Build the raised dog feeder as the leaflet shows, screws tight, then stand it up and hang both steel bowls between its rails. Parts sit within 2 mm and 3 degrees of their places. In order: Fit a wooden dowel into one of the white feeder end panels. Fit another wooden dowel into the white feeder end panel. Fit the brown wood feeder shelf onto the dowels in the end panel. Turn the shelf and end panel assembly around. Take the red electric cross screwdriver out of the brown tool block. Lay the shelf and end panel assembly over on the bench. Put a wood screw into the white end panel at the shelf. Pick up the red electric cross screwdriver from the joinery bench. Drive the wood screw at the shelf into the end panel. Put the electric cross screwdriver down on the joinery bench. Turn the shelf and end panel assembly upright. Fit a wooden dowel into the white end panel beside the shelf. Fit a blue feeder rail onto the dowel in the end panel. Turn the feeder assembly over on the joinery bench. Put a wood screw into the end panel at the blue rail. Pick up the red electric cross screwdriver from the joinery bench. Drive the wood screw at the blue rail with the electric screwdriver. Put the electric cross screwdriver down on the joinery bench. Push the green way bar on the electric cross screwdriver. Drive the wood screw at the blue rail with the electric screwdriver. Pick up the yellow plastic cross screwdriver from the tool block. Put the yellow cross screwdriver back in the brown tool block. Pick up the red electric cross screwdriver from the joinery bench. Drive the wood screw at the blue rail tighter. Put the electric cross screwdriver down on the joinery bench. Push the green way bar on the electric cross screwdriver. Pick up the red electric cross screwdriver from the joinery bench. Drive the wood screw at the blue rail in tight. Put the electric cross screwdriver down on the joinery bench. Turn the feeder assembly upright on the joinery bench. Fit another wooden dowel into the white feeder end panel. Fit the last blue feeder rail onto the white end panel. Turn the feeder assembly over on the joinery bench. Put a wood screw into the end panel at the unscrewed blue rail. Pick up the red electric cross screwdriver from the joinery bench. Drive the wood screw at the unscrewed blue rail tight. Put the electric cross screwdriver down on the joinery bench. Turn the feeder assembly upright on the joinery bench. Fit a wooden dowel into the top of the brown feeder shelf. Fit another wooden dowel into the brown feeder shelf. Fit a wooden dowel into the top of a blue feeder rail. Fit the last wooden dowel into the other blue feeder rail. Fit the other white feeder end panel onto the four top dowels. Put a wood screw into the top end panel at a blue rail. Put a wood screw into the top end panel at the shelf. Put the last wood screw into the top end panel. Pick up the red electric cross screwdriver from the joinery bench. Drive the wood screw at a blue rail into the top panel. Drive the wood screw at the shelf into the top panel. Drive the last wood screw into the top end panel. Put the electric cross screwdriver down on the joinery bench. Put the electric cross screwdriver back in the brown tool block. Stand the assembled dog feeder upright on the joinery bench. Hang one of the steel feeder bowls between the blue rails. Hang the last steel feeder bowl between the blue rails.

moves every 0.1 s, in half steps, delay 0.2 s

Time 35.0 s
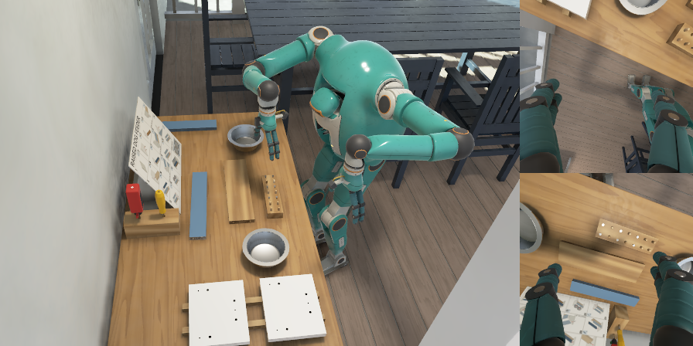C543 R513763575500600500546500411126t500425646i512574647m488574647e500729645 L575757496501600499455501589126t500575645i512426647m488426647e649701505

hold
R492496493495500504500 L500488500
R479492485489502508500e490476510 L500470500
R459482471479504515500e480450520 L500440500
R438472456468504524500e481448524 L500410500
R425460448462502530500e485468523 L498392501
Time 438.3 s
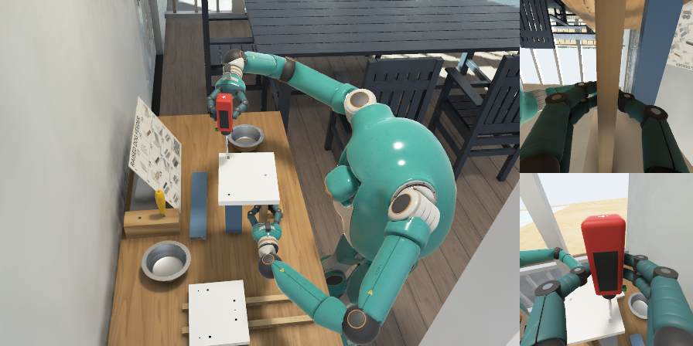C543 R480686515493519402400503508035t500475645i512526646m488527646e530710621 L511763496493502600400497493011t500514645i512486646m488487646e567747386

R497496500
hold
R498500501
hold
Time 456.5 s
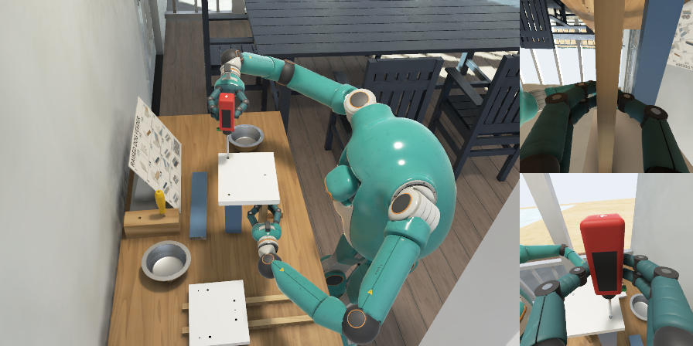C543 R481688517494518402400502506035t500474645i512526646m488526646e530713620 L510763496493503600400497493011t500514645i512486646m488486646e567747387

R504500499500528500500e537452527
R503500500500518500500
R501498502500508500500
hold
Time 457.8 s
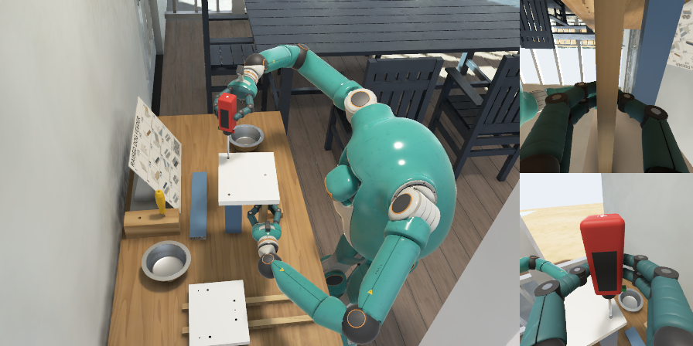C543 R482689517467517407406502534035t500474645i512526646m488526646e542702631 L510763496493503600400497493011t500514645i512486646m488486646e567747387

R499528498
R499530498
hold
hold
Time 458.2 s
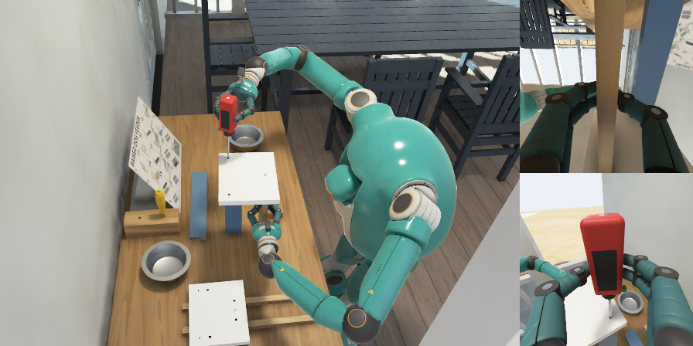C543 R483690518467514407406500534035t500474645i512526646m488526646e542704631 L510763496493502600400497493011t500514645i512486646m488487646e567747387

hold
R498514497
R498502497
R498490497
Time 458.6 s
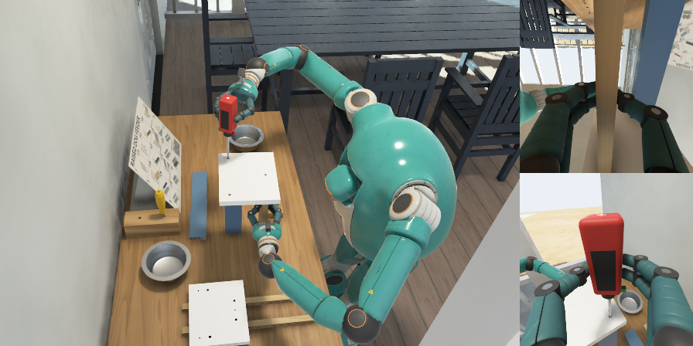C543 R482690518466514407406501535035t500473645i512526645m488526645e543704632 L511763496493502600400497493011t500514645i512486646m488486646e567747387

R500480497
R502478499
R503484500
hold
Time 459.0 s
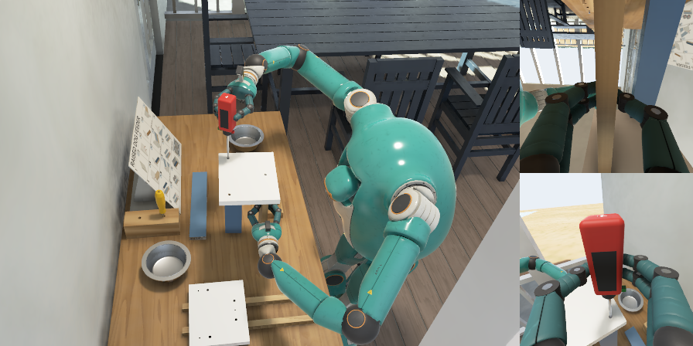C543 R482688518467516407406502534035t500474645i512526646m488526645e542703631 L510763496493502600400497493011t500514645i512486646m488486646e567747387

hold
hold
R497500500500494500500
R497500500500486500500
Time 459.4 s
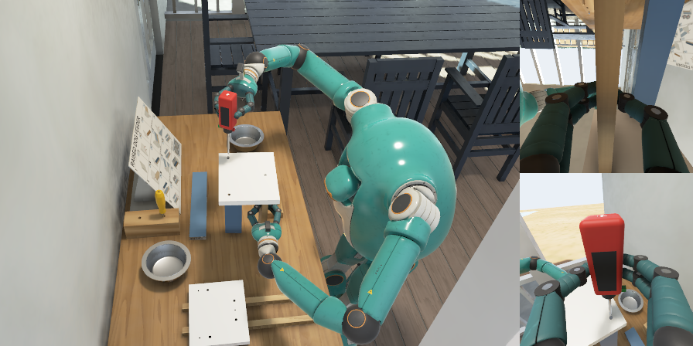C543 R482687518467516407406501533035t500474645i512526646m488526645e542702630 L510763496493503600400497493011t500514645i512486646m488486646e567747387

R494502499500472500500
R493502500500462500500
R493500500500458500500
R494498499500458500500
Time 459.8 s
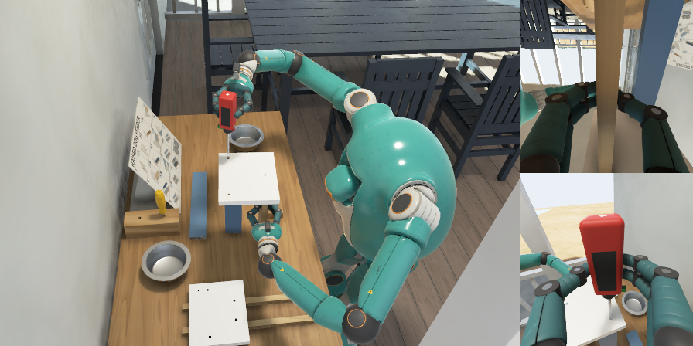C543 R482687518482516403402501519035t500474645i512526646m488526646e537708628 L510763496493503600400497493011t500514645i512486646m488486646e567747387

R496500498500464500500
R498500497500474500500e471502464
R499500498500484500500
R498500501500490500500
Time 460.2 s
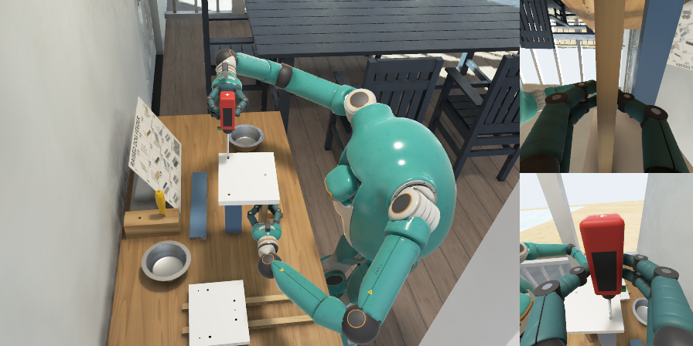C543 R481687518509516402400501491035t500474645i512526646m488526646e527715617 L510763496493503600400497493011t500514645i512486646m488486646e567747387

hold
hold
hold
hold
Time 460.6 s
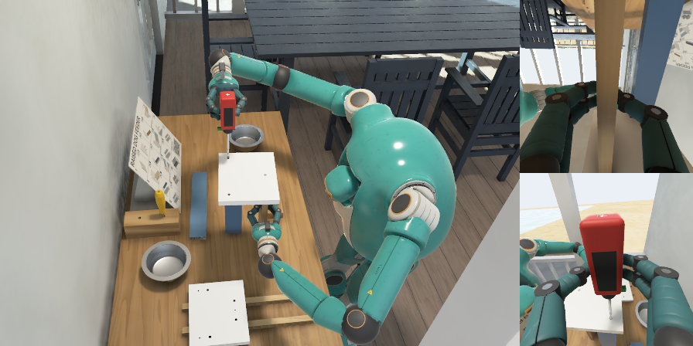C543 R481687518516517403401501484035t500474645i512526646m488526646e525715613 L510763496493503600400497493011t500514645i512486646m488486646e567747387

R499500498
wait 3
R500502500
R500506500500498497500
R498512501
R497516500499500498500
R500524500
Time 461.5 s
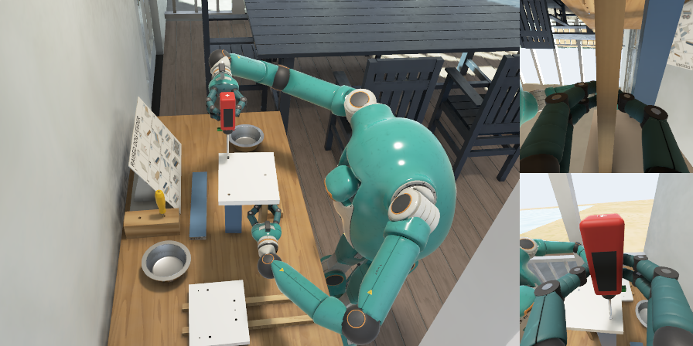C543 R481688518516517403401502484035t500474645i512526646m488526646e524715613 L510763496493502600400497493011t500514645i512486646m488486646e567747387

R500530500
R498534501 Li500531483m500528486
R496536498
hold
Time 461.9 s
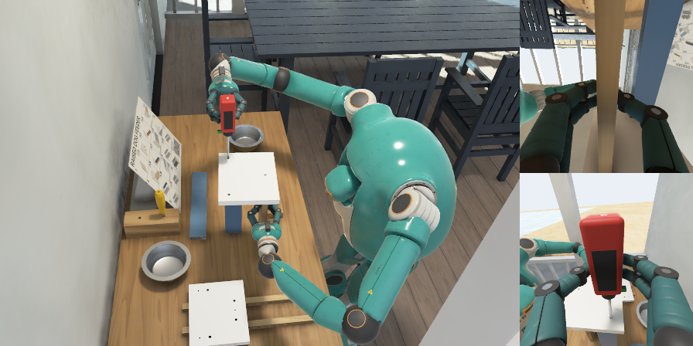C543 R481690518516514402401501484035t500474645i512526646m488526645e525717614 L510763496493503600400497493011t500514645i512486646m488487646e567747387

hold
hold
R498518497
R498504497
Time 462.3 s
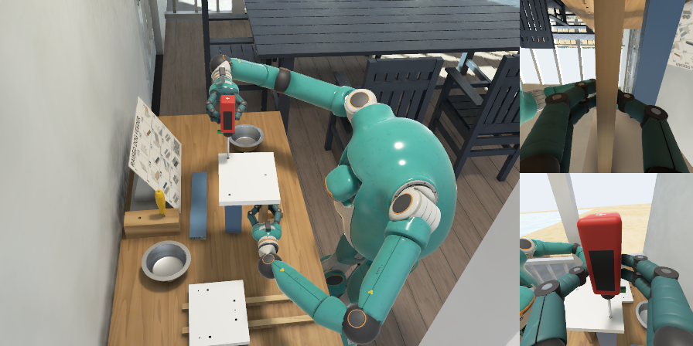C543 R481690518514514402401501486035t500473646i512525645m488525644e526718615 L510763496493502600400497493011t500514645i512486646m488486646e567747387

R499490498
R502476499
R502472499
R502478499
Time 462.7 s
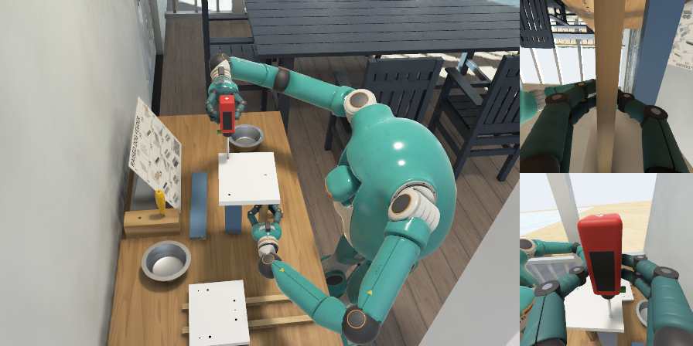C543 R481690518515516402401502485035t500473646i512525645m488525645e525717614 L510763496493502600400497493011t500514645i512486646m488486646e567747387

R500490500
R500496500
hold
hold
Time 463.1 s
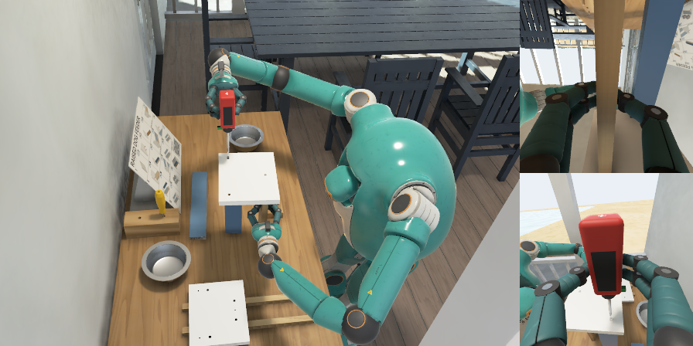C543 R481686518516516403401502484035t500473645i512525646m488526645e524715613 L510763496493503600400497493011t500514645i512486646m488486646e567747387

R501500502 L501502502 B501500501
R505500506 L505502504 B503499502
R510500510500502500500 L509502506500502500500 B505499505
R513502515500504500500 L513502511500504500500 B507500508
R519502519500504500500 L516502515498504501500 B509500510
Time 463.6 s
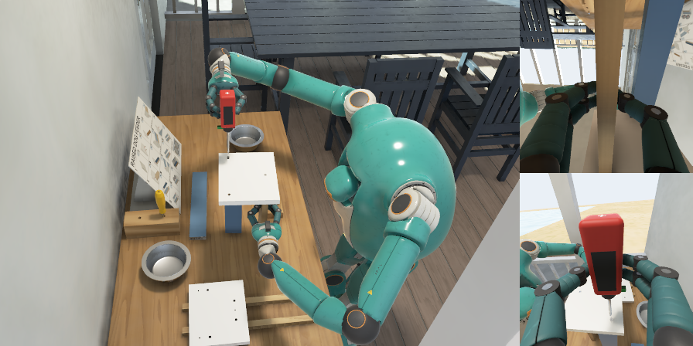C543 R481685518516516403401502484035t500473645i512525646m488526645e524715613 L510763496493502600400497493011t500514645i512486646m488486646e567747387

R525500521500504500500 L520500517498504501500 B511499512
R529500526500506500500e532494541 L523502521500506500500 B513499514
R529500529499506498500 L524502522500508500500 B514499515
R530500530500506500500 L527502523500506500500 B515499516
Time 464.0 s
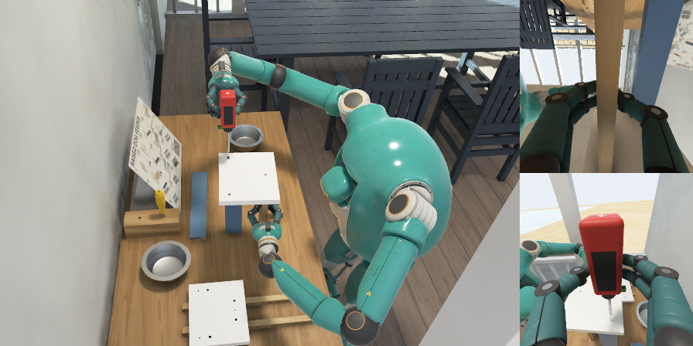C543 R481686518516516403401502484035t500473645i512525646m488526645e521715616 L510763496493503600400497493011t500514645i512486646m488487646e566747386

R532502531500506500500t500539480i500469488m500469488 L528502524500506500500 B515499516
R532500531500506500500 L528502524498506501500 B516499517
R533500528502506499500 L527502523498506501500 B515500516
R529498526500506500500 L523502521500506500500 B514500515
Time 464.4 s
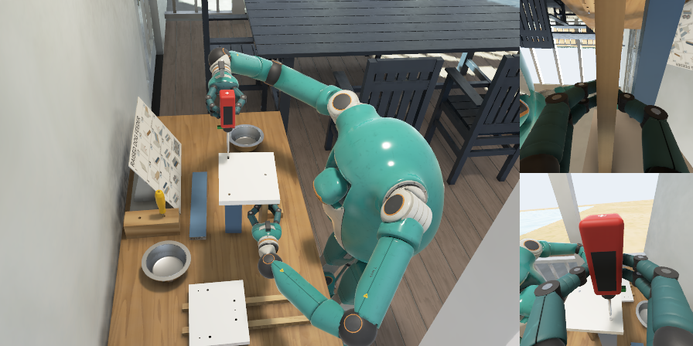C543 R481686518516516403401502484035t500473645i512525646m488526645e518714621 L510763496493502600400497493011t500514645i512486646m488486646e565748384

R528498524500504500500 L521502519500506500500 B512499513
R524498522500504500500 L519502516498504501500 B511499512
R519500519 L515502514498504501500 B509499510
R517500513500502500500 L512502509 B507500508
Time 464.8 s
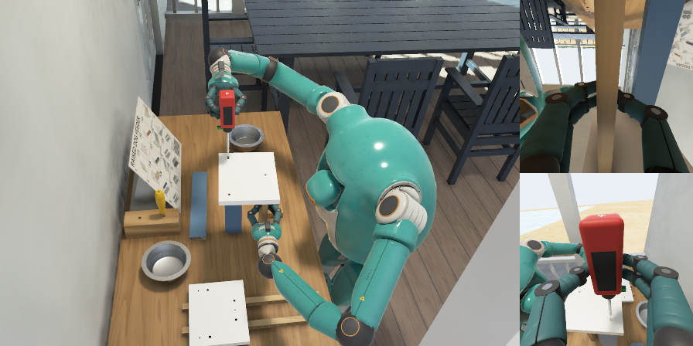C543 R481686518516516403401502484035t500473645i512526646m488526645e514713625 L510763496493502600400497493011t500514645i512486646m488486646e563749383

R512500509 L506502505 B505500505
L504502502
hold
hold
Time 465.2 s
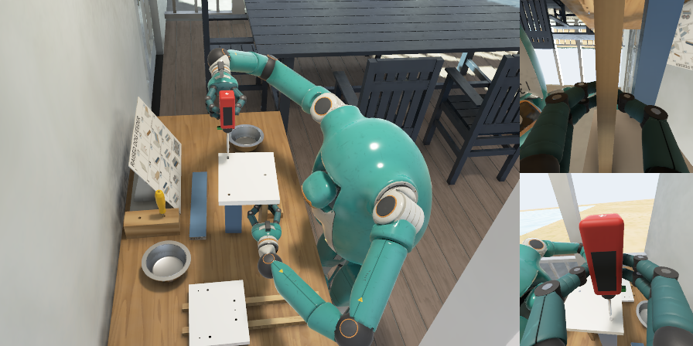C543 R481686518516516403401502484035t500473645i512526646m488526645e513712626 L510763496493502600400497493011t500514645i512486646m488486646e562749382

hold
hold
R499490506501502502500 L500498500
R499484516504504502500
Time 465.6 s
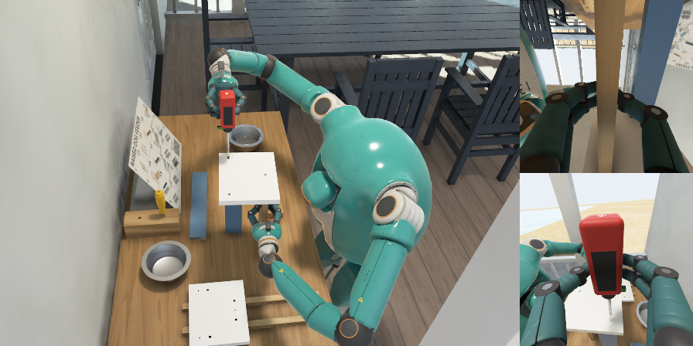C543 R481686518516516403401502484035t500473645i512526646m488526645e513712626 L510763496493503600400497493011t500514645i512486646m488486646e562749382

R501498529514508505500
R503526538525510507500
R505566541536508506500
R506598538544506502500
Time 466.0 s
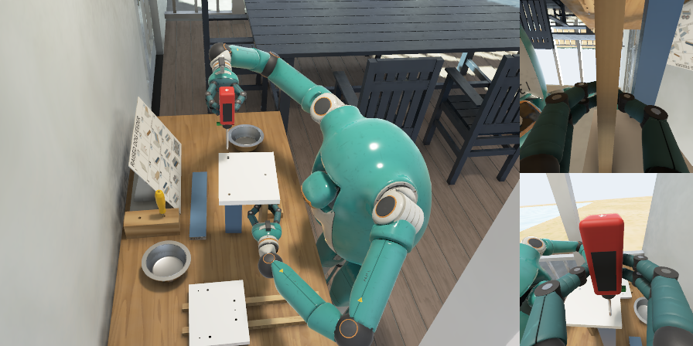C543 R481685521513521403401501487035t500473645i512526646m488526645e516708628 L510763496493503600400497493011t500514645i512486646m488486646e562749382

R506614535547506500500e535468514
R507616537547504500500e527472510
R506614542547502500500e515482504
R504608546544500500500e507494502
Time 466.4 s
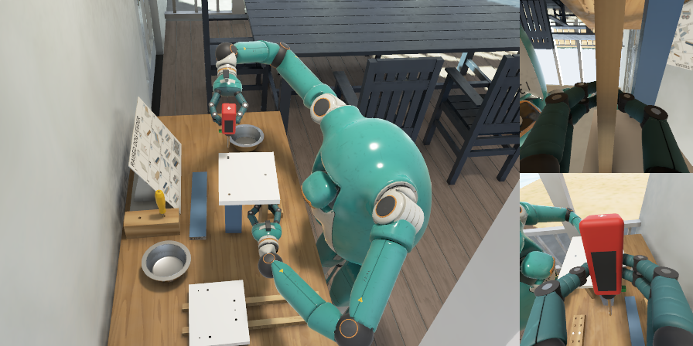C543 R482704529507549413400501493035t500473645i512526646m488526645e524701632 L510763496493503600400497493011t500514645i512486646m488486646e562749382

R503608552540496498500e501504502
R503606558538492494500e496510501
R502606560537490493500e490516500
R502604560535490494500e487520499
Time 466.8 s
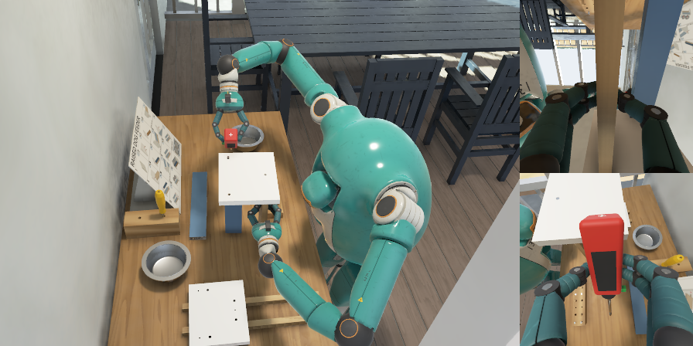C543 R482729540507575434400503493035t500473645i512526646m488526646e527699634 L510763496492503600400497493011t500514645i512486646m488486646e563748382

R503604558535490494500e485528496 Le498500497
R503604558535490494500e481534494
R501604556539494499500e480536493
R504612549540496503500e482536493
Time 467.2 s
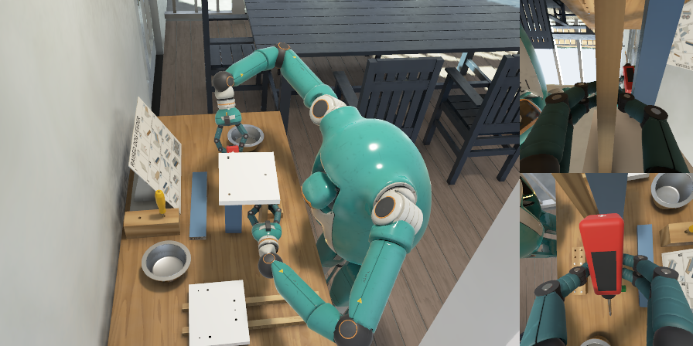C543 R483754553516589457401511488035t500473645i512526646m488526646e525704633 L510763496493503600400497493011t500514645i512486646m488486646e562749382

R504618542540500508500e477542489
R500610537541502515500e479546488
R505620534542502516500e475562483
R502610530539502519500e479564481
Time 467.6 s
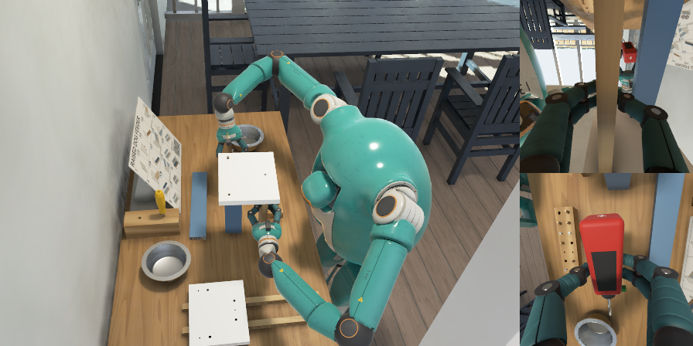C543 R483777565514598484401513488035t500474645i512526646m488526646e521712632 L510763496492503600400497492011t500514645i512486646m488487646e562748382

R505600524531502512500e480562480
R503588515522502509500t500538482i500468487m500468487e484556482
R500562507
R502542503503500500500
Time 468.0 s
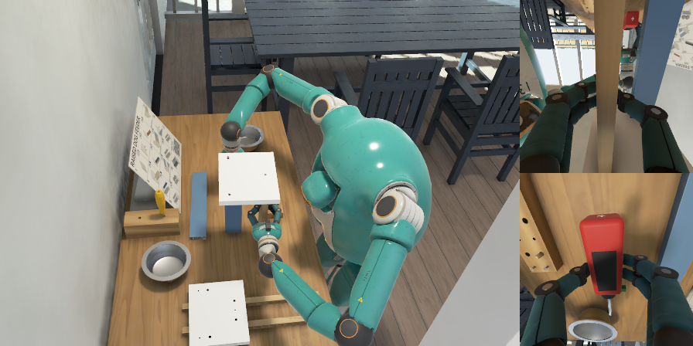C543 R484802572504599512400505492035t500474645i512526646m488526646e516725628 L510763496493503600400497493011t500514645i512486646m488486646e562749382

R500522500
R502512499
hold
R500500500
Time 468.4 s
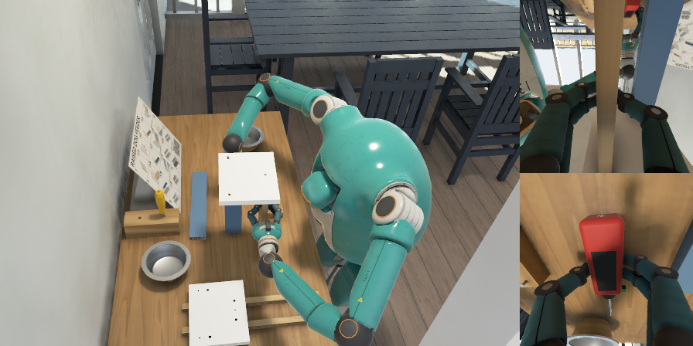C543 R483813573502599517400504493035t500473645i512526646m488526646e515732626 L510763496492503600400497493011t500514645i512486646m488486646e562749382

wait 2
R500502500t500521493i500483495m500483495
Rt500501500i500499500m500499500
Rt500499500i500501500m500501500
Rt500498500i500503500m500503500
Rt500497500i500503500m500503500
Rt500492499i500508500m500508500
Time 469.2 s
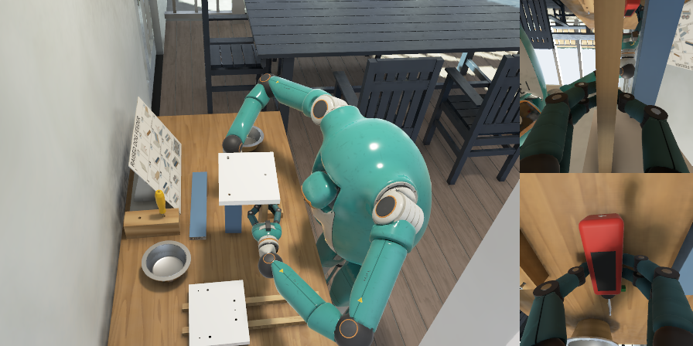C543 R483813573502599516400503493039t500471646i512527646m488527646e515732626 L510763496492503600400497493011t500514645i512486646m488486646e562749382

Rt500489500i500510501m500510501
Rt500492500
Ri500505500
hold
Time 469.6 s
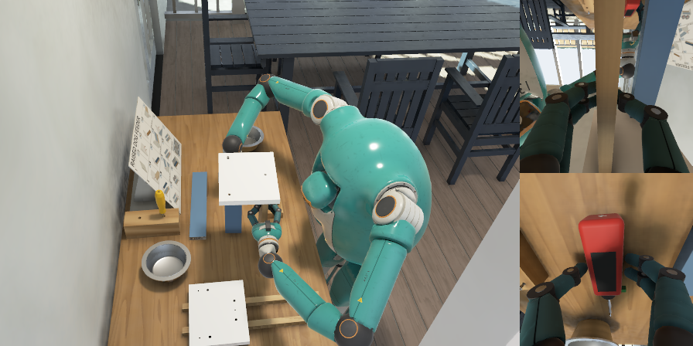C543 R483813573502599516400503493056t500462645i512535647m488536646e515732626 L510763496492503600400497493011t500514645i512486646m488486646e562749382

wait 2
R500494500
R500486497
R501470494
R498452491
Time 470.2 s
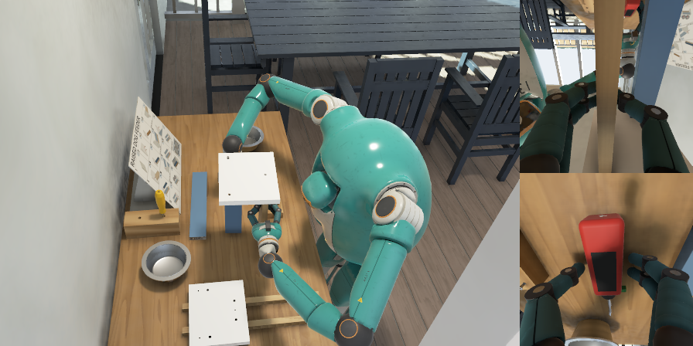C543 R483813573502599516400503493061t500460645i512539646m488538647e515732626 L510763496492503600400497493011t500514645i512486646m488486646e562749382

R497448492
R500460493
R499474496
hold
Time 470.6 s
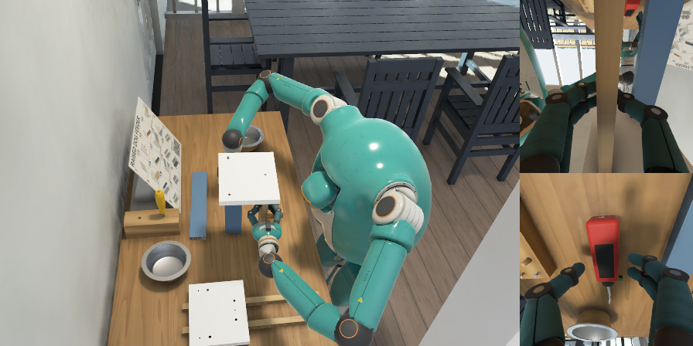C543 R483804571502599516400503493061t500460645i512539646m488538647e515728627 L510763496492503600400497493011t500514645i512486646m488486646e562749382

hold
hold
hold
R504494505498506497500t500503500i500497500m500497500
R504488512492516493500t500508499i500494500m500494499
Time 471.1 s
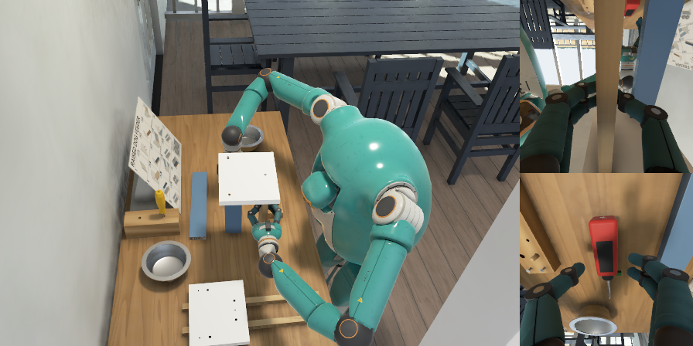C543 R483801571502599516400503493061t500460645i512539646m488538647e514726627 L510763496492503600400497493011t500514645i512486646m488486646e562749382

R507478522485526486500t500503500i500497500m500498500
R510470530480536480500t500509499i500493499m500493499
R512464533478542477500t500498500i500501500m500501500
R513464535476542478500
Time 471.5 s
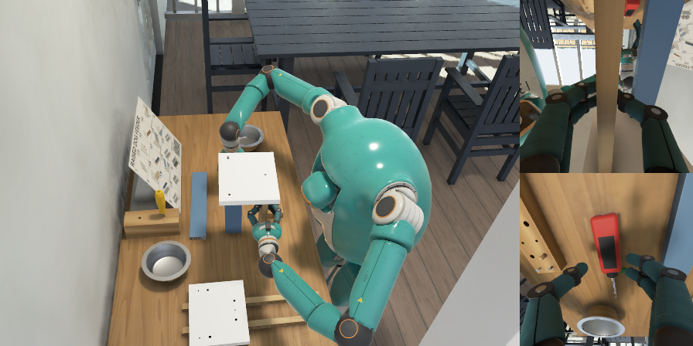C543 R484799573509599510400509503052t500465645i512535646m488535646e517723629 L510763496492503600400497493011t500514645i512486646m488486646e562749382

R514464537475544476500
R514464537475544476500
R513464535477544475500
R514464537477544475500
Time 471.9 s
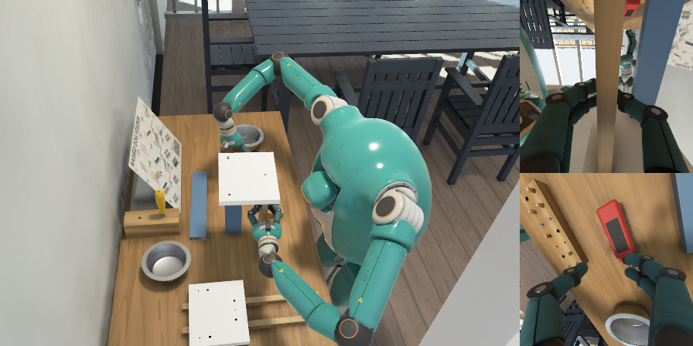C543 R487791580526596487409529531054t500464645i512535646m488535646e526712635 L510763496492503600400497493011t500514645i512486646m488486646e562749382

R514464537475544476500
R514466532475544476500
R504468519475544479500
R491474502477542482500
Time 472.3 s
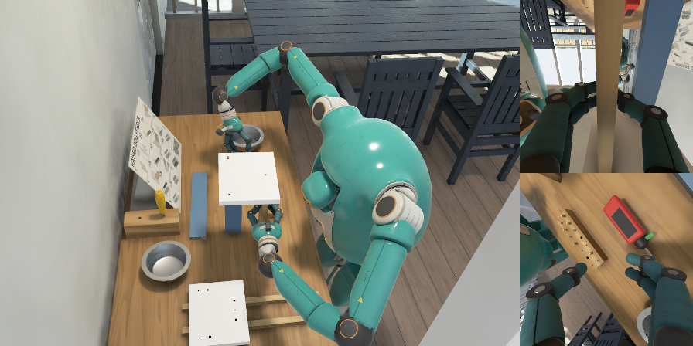C543 R490783588534585461430551551055t500463645i512536646m488535646e533701637 L510763496492503600400497493011t500514645i512486646m488486646e562749382

R466482468476540488500 Lt500464476i500530484
R445488436475540493500
R431494416476542498500
R425494408477542499500
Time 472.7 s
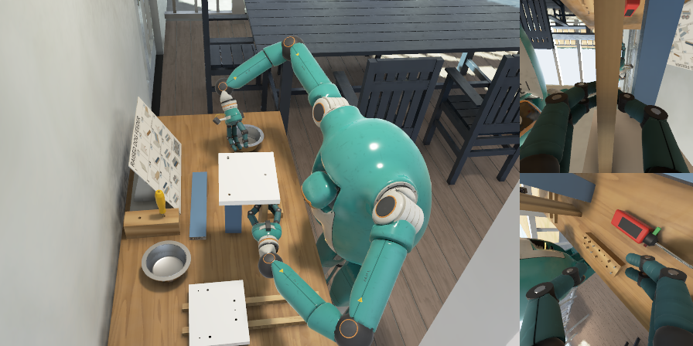C543 R486776585526570434458570558055t500463645i512536646m488535646e535700637 L510763496492503600400497492011t500514645i512486646m488486646e562749382

R424496407478540501500
R423496405478540501500
R422496404478542501500
R425496404478542501500e471548487
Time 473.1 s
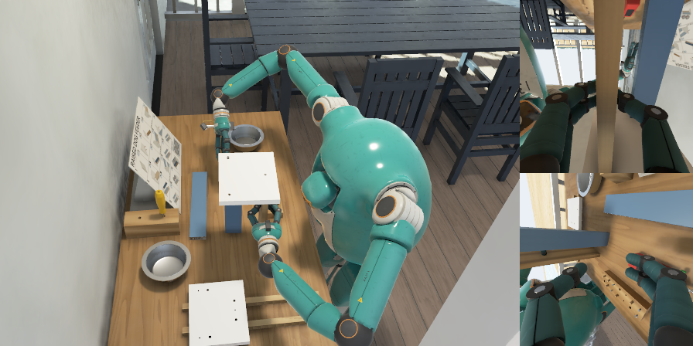C543 R472775568507559420474579556055t500463645i512536646m488535646e531708637 L510763496492503600400497493011t500514645i512486646m488486646e562749382

R428494409483542500500e467536482
R434492420491540494500
R448490439503536488500
R461486457515530484500e462466476
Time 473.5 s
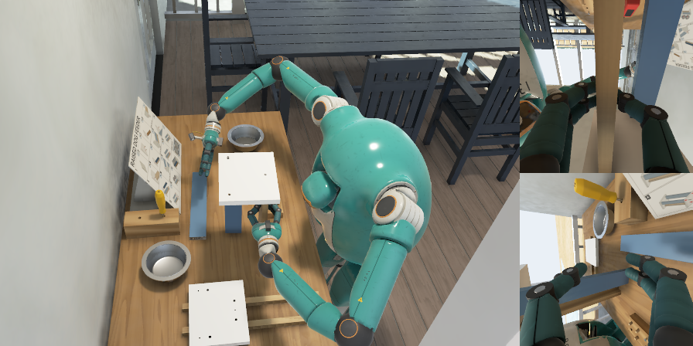C543 R455774548482546413491587548055t500463645i512536646m488535646e525718634 L510763496493503600400497493011t500514645i512486646m488486646e562748382

R469482468521526482500e464456474
R474484475522524479500e459452468
R475484479523524478500e460452465
R471482477528526474500
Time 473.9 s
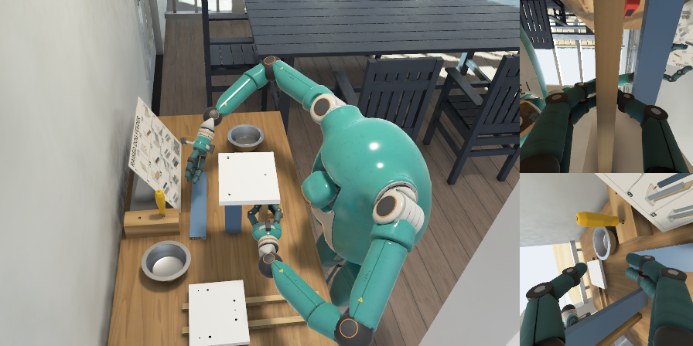C543 R445771537470556423513583555055t500463645i512536646m488535646e516714629 L510763496493503600400497493011t500514645i512486646m488486646e562748382

R467478472531530472500
R462478468534534468500
R459478468534534468500
R459478468535534467500
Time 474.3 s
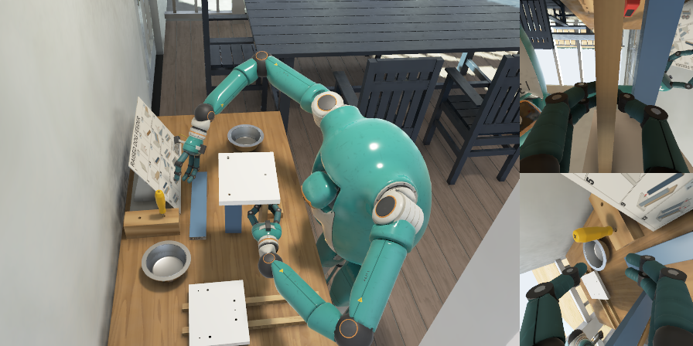C543 R439768532469575442538566565055t500463645i512536646m488535646e506705619 L510763496493503600400497493011t500514645i512486646m488486646e562749382

R462478468536532468500
R464480467535532470500
R464480467532532469500
R469484471530528473500
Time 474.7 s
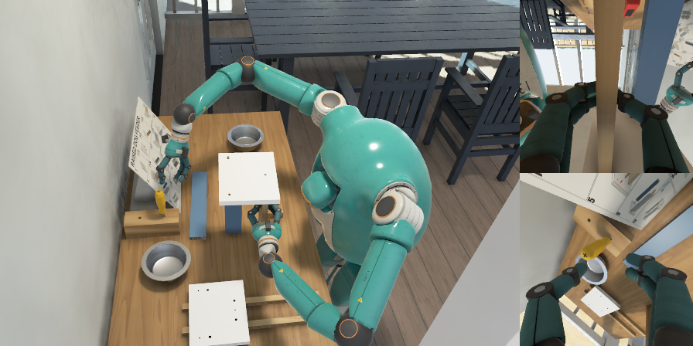C543 R431764526479593471566536566055t500463645i512536646m488535646e492700599 L510763496493503600400497493011t500514645i512486646m488486646e562749382

R474486475523522478500
R483490483518516484500
R488494491511510492500
R494496495505506496500
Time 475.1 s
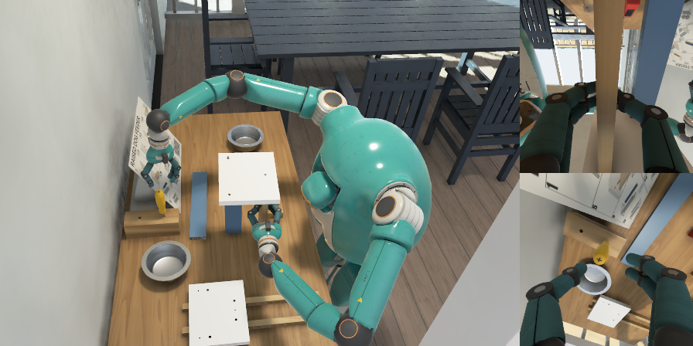C543 R424760520497600496584505554055t500463645i512536646m488535646e484700567 L510763496493503600400497493011t500514645i512486646m488486646e562749382

R497500500502502499500
R500500500
R500500500
hold
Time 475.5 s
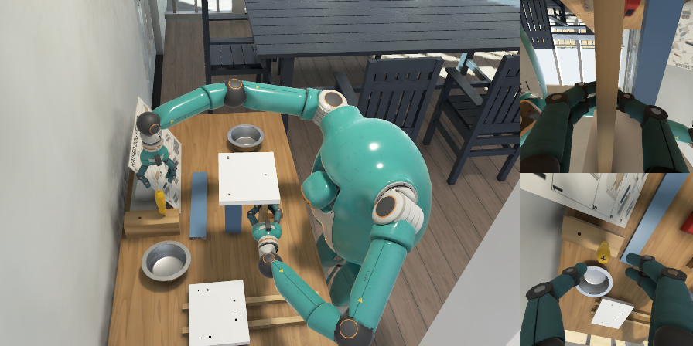C543 R423759519500600499586500551055t500463645i512536646m488535646e483700563 L510763496493503600400497493011t500514645i512486646m488486646e562749382

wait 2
R499508498502496499500
R498518497502492499500
R497532492500486500500
R495542494500484500500
